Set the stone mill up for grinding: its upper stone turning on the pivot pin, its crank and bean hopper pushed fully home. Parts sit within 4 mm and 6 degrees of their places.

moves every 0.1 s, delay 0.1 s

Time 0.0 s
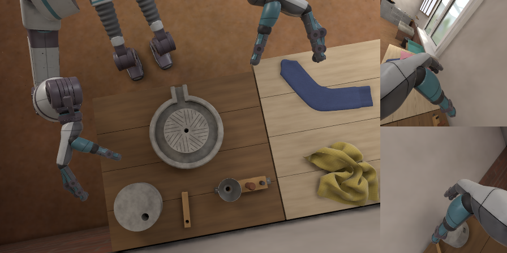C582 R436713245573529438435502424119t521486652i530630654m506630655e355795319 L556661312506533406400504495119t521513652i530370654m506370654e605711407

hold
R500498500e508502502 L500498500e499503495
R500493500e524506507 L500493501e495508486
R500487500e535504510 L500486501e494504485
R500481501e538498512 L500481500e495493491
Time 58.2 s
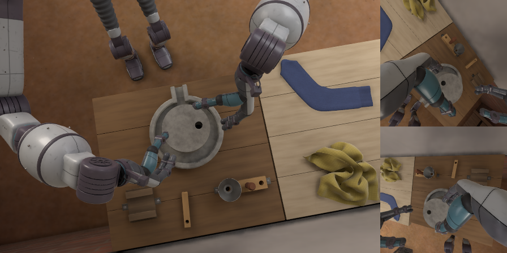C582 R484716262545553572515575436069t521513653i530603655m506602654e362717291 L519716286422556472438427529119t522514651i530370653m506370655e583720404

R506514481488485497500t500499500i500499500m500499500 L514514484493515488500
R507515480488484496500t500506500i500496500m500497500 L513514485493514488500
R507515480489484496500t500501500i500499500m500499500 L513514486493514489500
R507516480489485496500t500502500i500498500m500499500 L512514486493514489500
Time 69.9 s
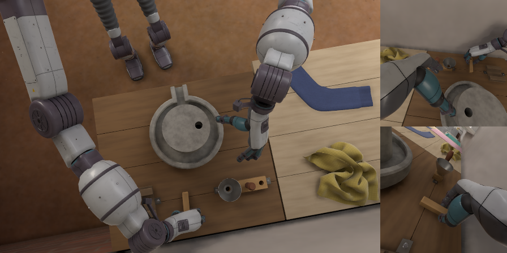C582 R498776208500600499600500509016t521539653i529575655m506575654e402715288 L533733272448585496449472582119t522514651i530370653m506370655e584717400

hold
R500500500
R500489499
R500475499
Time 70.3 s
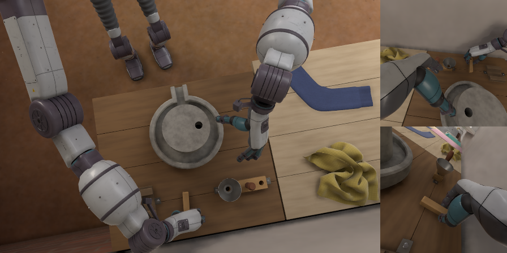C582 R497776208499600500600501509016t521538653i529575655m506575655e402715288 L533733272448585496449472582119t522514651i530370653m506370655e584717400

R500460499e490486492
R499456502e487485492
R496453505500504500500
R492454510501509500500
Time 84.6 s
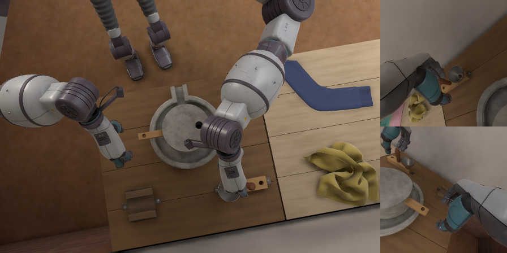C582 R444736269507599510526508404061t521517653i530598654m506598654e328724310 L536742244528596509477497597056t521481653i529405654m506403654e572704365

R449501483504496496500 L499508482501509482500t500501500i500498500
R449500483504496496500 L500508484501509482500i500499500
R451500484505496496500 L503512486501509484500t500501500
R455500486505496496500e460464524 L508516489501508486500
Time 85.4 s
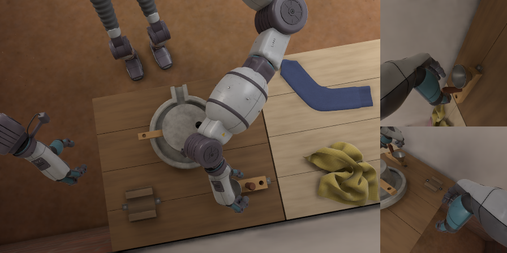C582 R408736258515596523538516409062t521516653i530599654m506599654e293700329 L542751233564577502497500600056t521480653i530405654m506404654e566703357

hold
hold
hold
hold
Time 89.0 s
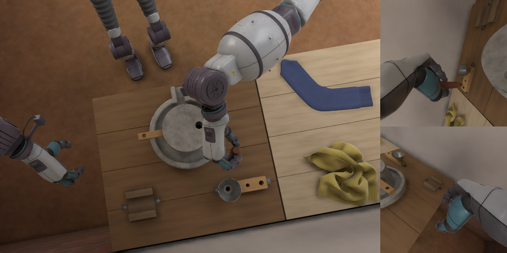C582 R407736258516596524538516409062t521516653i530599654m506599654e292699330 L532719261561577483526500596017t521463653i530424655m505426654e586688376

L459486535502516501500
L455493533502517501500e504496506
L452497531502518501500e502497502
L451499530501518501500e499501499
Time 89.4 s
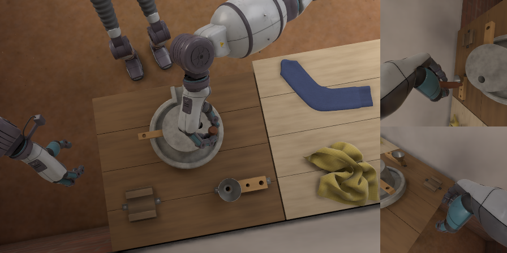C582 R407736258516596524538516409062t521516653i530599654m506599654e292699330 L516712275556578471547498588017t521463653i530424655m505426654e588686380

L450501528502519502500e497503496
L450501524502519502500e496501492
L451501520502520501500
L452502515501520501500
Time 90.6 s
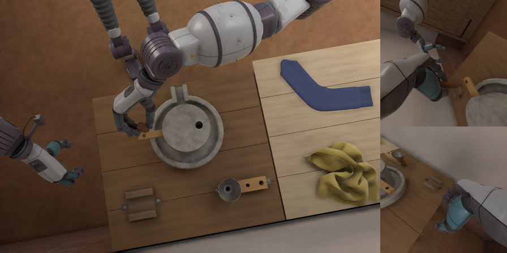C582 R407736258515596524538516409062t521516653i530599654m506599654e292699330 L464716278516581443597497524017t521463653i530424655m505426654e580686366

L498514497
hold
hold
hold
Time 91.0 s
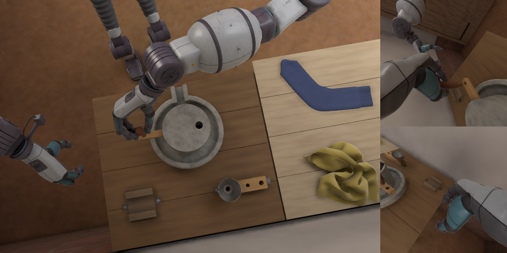C582 R407736258516596523538516409062t521516653i530599654m506599654e292699330 L463721277513581443598499521017t521463653i530424655m505426654e579689366

hold
hold
L498504499501500499500
L497508497502500499500
L496510496502500499500
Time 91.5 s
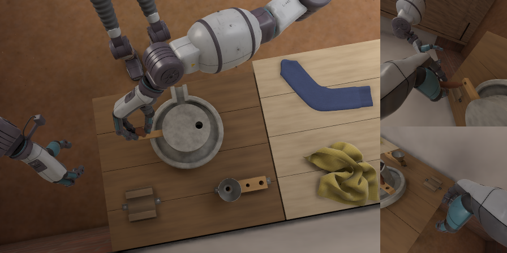C582 R407736258516596524538516409062t521516653i530599654m506599654e292699330 L463722277514581443598498521017t521463653i530424655m505426654e578689366

L496510497502500499500
L497507499
L499505500
L500503500
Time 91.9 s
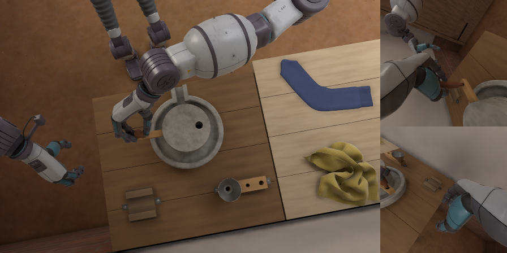C582 R407736257516596524538516409062t521516653i530599654m506599654e292699330 L461725275515582445598496521017t521463653i530424655m505426654e576690364

L501503499
L500502499
L500503500499500500500
L500503502498500500500
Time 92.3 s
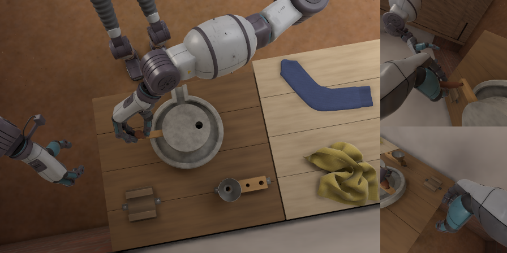C582 R407736258516596524538516409062t521516653i530599654m506599654e292699330 L461727275515582445598496521017t521463653i530424655m505426654e576691364

L500504503496500500500
L499505504496500499500
L499508504497500499500
L499509502498500500500
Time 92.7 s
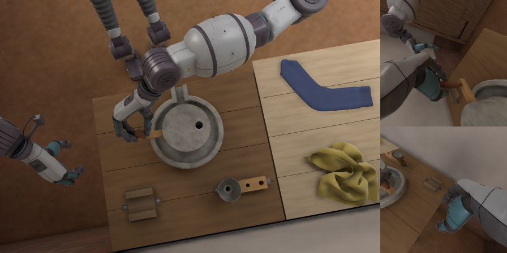C582 R407736258516596524538516409062t521516653i530599654m506599654e292699330 L461728276515580442598497521017t521463653i530424655m505426654e577693366

L500510501498500500500
L500509501
L500508501
L500505500
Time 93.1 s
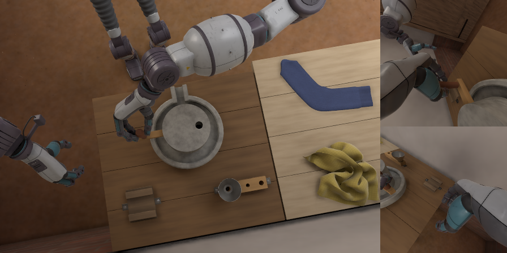C582 R407736258516596524538516409062t521516653i530599654m506599654e292699330 L461732277515578440598497521017t521463653i530424655m505426654e577697367

L501504500
hold
hold
Li499522491
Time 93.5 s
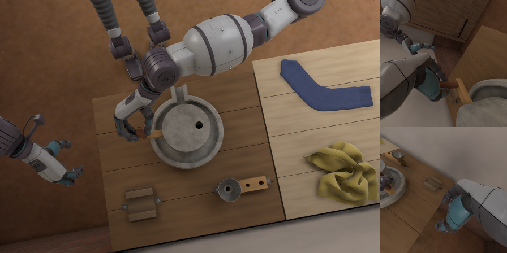C582 R407736258516596524538516409062t521516653i530599654m506599654e292699330 L461733277515578439598497521017t520463653i530425655m505426654e577697368

hold
R501500500 Lt503479494i500517494m501507497
R507498499500497498500 L500502500t501493498i500506498m500502499
R513496498501494495500 L500500500t501500500i500499500m500499500
R520493498501492493500 L501500499t501500500
R524491497501491493500 Lt501500500i500499500m500499500
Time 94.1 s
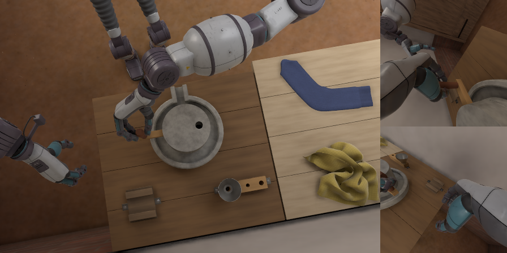C582 R410735258518595525542515411062t521516653i530599654m506599654e293701329 L461733277515578439598497521020t520465653i530424655m505425654e577697368

R521492498501492493500 Lt500501500i500499500
R514495499501494495500 Lt500502500i500497500m500497500
R506498500 Lt500506500i500492500m500491500
Lt501509500i500490500m500488500
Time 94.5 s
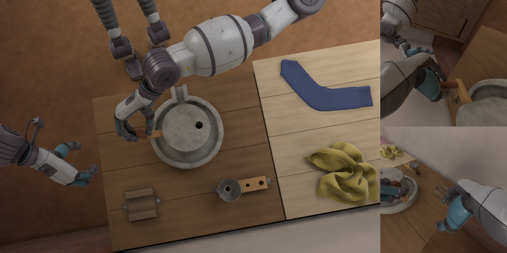C582 R418732257523593528553513416062t521516653i530599654m506599654e298706326 L461733277515578440598497521024t520466653i530421655m505424654e577697367

R500500500500500499500 Lt501510500i500489500m501488500
L499498502t501510500i500490500m501489500
L498489508m501492500
L498480515500499501500t500503500
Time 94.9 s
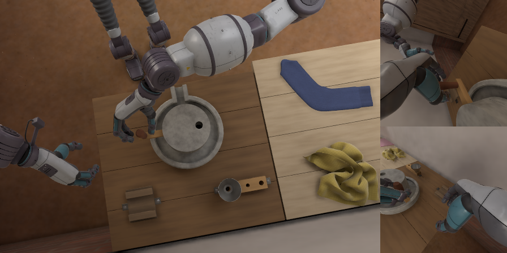C582 R419732257524593529554512417062t521516653i530599654m506599654e298706326 L461733277515578440598497521049t521477653i530408655m506409654e577697367

L503477519500497504500
L511482520500493507500t500499500e513498519
L520488516500490510500
L527494511500488513500
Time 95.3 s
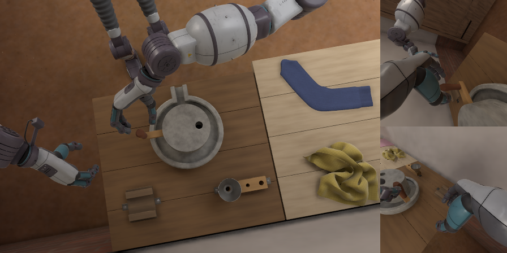C582 R419732257524593529554512417062t521516653i530599654m506599654e298706326 L461725283515579440597500524056t521481653i530405655m506404654e580695372

L532498505500487514500
L534499501500486514500
L538499495499486513500
L542499490499487513500
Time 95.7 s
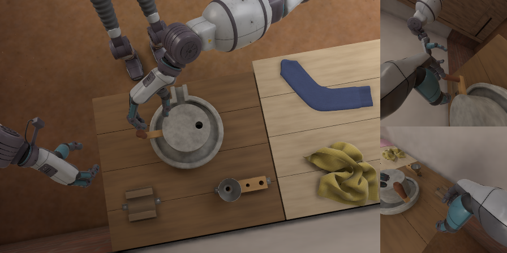C582 R419732257524593528554512416062t521516653i530599654m506599654e298706326 L474723287510581442588520543055t521480653i530405655m506404654e588700388

L546500485499487514500
L547501482500486514500e510502534
L548501480500486514500
L548501478499486513500
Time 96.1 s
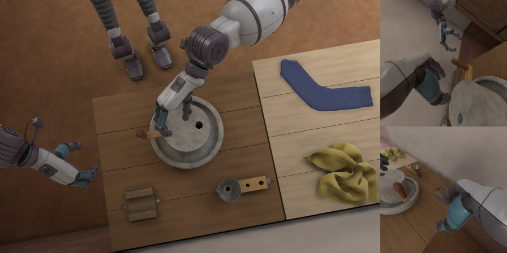C582 R419732257524593528554512416062t521516653i530599654m506599654e298706326 L492722282504583444573536558055t521480653i530405655m506404654e592702404

L548503476499487513500
L546506475499487513500
L545514473499486513500
L541523471499486513500
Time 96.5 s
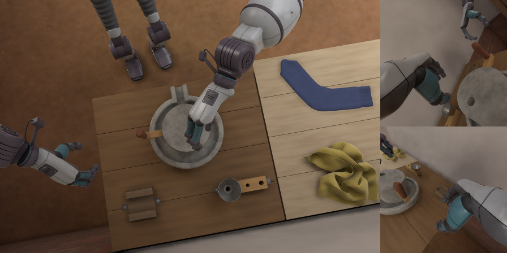C582 R419732257524593528554512416062t521516653i530599654m506599654e298706326 L510723274499583444555548569055t521480653i530405655m506404654e594704413

L535531470499488512500
L530537471499489510500
L527541471499489509500
L525542472499490509500e479534494
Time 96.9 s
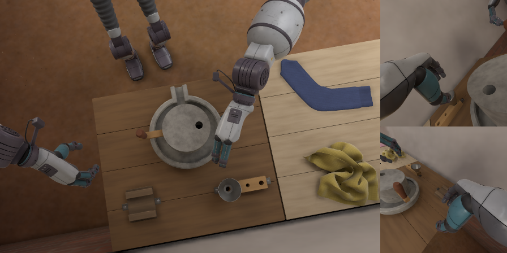C582 R419732257524593528554512416062t521516653i530599654m506599654e298706326 L528735261494582443529556577055t521480653i530405655m506404654e589715414

L520540473499492508500e479530491
L513537475499494505500e480527488
L505530479499496502500e482523487
L500523483
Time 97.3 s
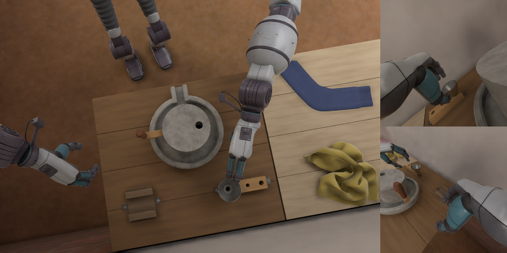C582 R419732257524593528554512416062t521516653i530599654m506599654e298706326 L536751250490580441514559579055t521480653i530405655m506404654e582726410

L498511490500499500500
hold
L500500500
hold
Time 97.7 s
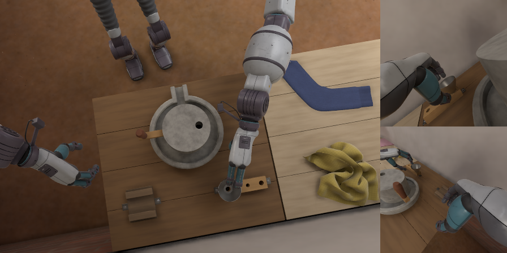C582 R419732257524593529554512417062t521516653i530599654m506599654e298706326 L537757245491580441512559580055t521480653i530405655m506404654e578730407

hold
hold
L499507496t500497500i500505499m500503500
L499514492499499499500t500495500i500506499m500505500
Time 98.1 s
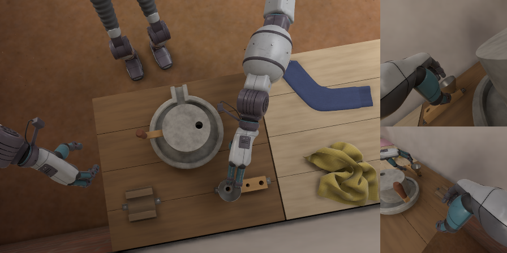C582 R419732257524593529554512417062t521516653i530599654m506599654e298706326 L537757245491580441512560580055t521480653i530405655m506404654e578730407

L499517490i500506500m500505500
L500515490t500496500i500504500m500505500
L499512491t500496500i500504500m500505500
L499512493i500505500m500505500
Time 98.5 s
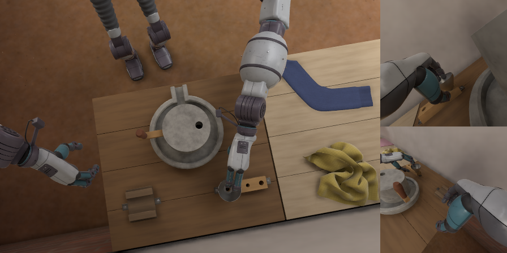C582 R419732257524593529554512417062t521516653i530599654m506599654e298706326 L536763241492580441512560579042t522474653i530412654m506411654e575734404

L499507496t500496500m500505500
Lt500496500i500504500m500505500
Lt500496500i500505500m500505500
L500500500t500496500m500505500
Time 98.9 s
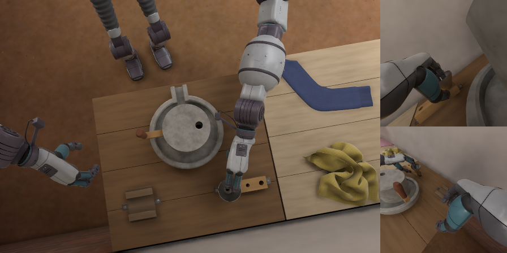C582 R419732257524593529554512417062t521516653i530599654m506599654e298706326 L536766239492580440512560579032t522470653i530418654m506417654e573735403

Lt500496500i500505500m499505500
Lt500496500i500505500m499505500
Lt500496500i500505500m500505500
Lt500495500i500505500m500505500
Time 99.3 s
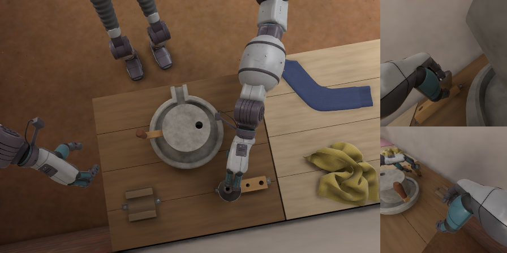C582 R419732257524593529554512417062t521516653i530599654m506599654e298706326 L536766239492580440512560579021t522465653i530424655m505424655e573735403

Lt499495500i500505500m500505500
Lt499495500i500505500m500505500
Lt500495500i500505500m500506500
Lt500495500i500506500m500506500
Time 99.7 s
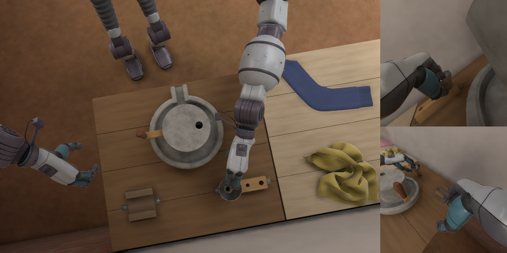C582 R419732257524593529554512417062t521516653i530599654m506599654e298706326 L536766239492580440512560579010t521460653i530429655m506429655e573735403

Lt500495500m500505500
Lt500495500i500501499m500500499
Lt500494498i500505498m500503498
L500499500t501488495i500510496m501506497
L500489500t502483494i500514495m501508497
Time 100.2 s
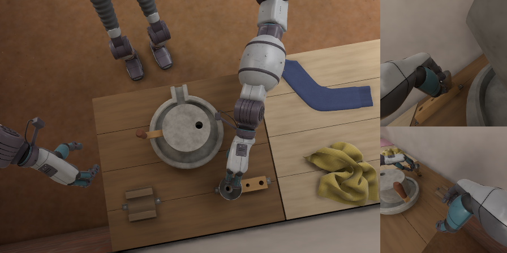C582 R419732257524593529554512417062t521516653i530599654m506599654e298706326 L536766239492580440512560579002t521455654i530433655m505432655e573735403

L500479500
L500471499i499511496
L498470498501502500500
L495467493503505499500
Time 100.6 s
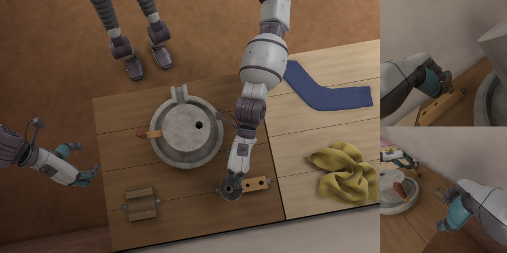C582 R419732257524593529554512417062t521516653i530599654m506599654e298706326 L536759239492580440511560579000t522455653i530435655m506433655e575732402

L492465491504508498500
L487463505505509499500
L483464523505509499500e526454504
L481465536505508499500
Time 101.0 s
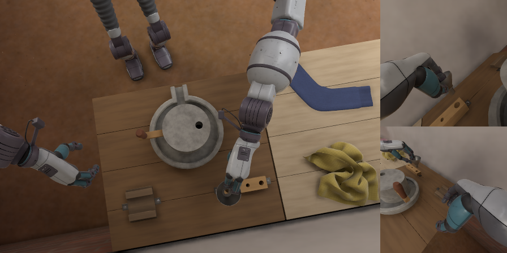C582 R419732257524593529554512417062t521516653i530599654m506599654e298706326 L532745238489583445520556580000t522455653i530435655m506433655e583717396

L481466540504508499500
L481471542504508500500
L481472542504507500500
L482475543504506499500
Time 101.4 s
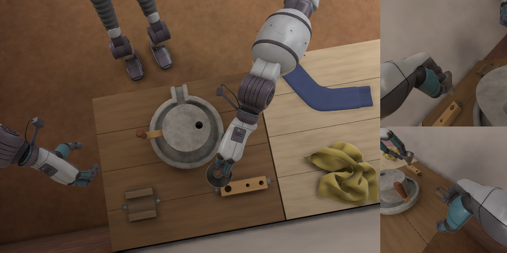C582 R419732257524593529554512417062t521516653i530599654m506599654e298706326 L524731254485586451530551581000t522455653i530435655m506433655e592704403

L482476545504506499500
L484479548504506500500e513476526
L485482549503506500500e512476528
L486486546503506500500
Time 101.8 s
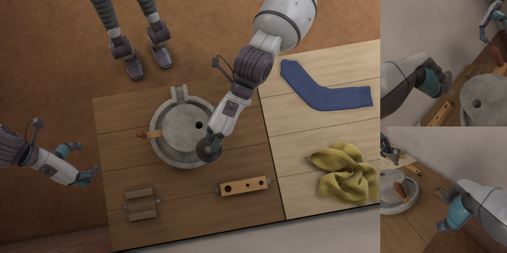C582 R419732257524593529554512417062t521516653i530599654m506599654e298706326 L518723270483588456536547580000t522455653i530435655m506433655e597695413

L487492541503505500500
L492503527
L496513514502502500500
L498512505
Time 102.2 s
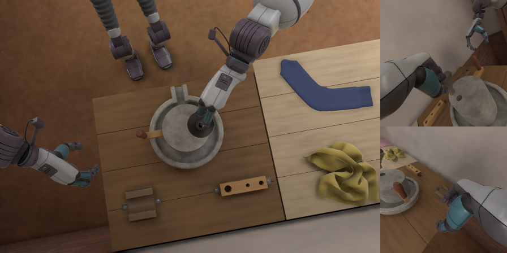C582 R419732257524593529554512417062t521516653i530599654m506599654e298706326 L512718289481589460542545579000t522455653i530435655m506433655e600689424

hold
L500500500
hold
hold
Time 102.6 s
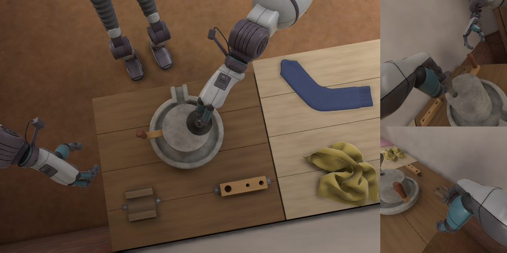C582 R419732257524593529554512417062t521516653i530599654m506599654e298706326 L511722290480590461543544579000t522455653i530435655m506433655e600690424

L499503499500500499500
L498507497501500498500
L497509496501500498500
L498507497501500498500
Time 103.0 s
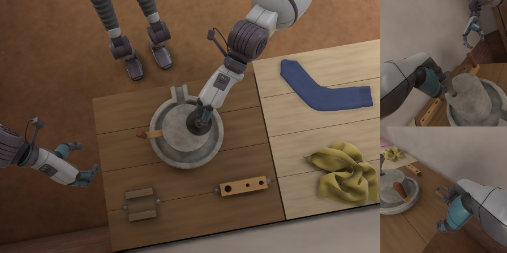C582 R419732257524593528554512417062t521516653i530599654m506599654e298706326 L511722290481590461543543579000t522455653i530435655m506433655e600691423

L498506499
L499504500
L500503500
L500503499t502483494m500508496
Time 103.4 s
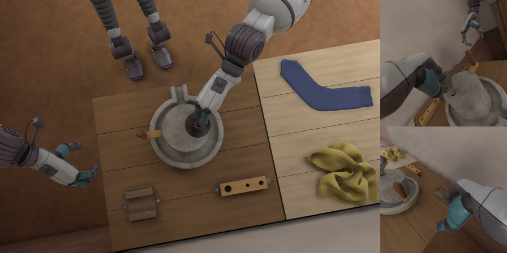C582 R419732257524593529554512417062t521516653i530599654m506599654e298706326 L510726289483591463544541580000t522455653i530435655m506433655e599692422

L499503499499500501500
L499504499498500501500
L502505503494500503500
L504506506491500504500
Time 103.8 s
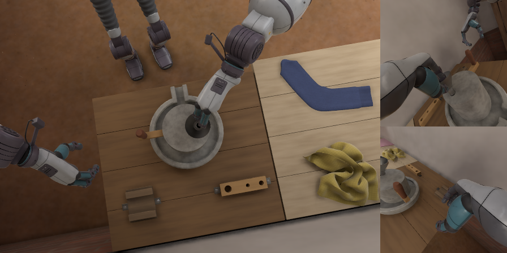C582 R419732257524593529554512417062t521516653i530599654m506599654e298706326 L510727288482591461544542579000t522455653i530435655m505434655e599693422

L505508508491500505500
L503510508492500505500
L503513506494500503500
L501514503496500502500
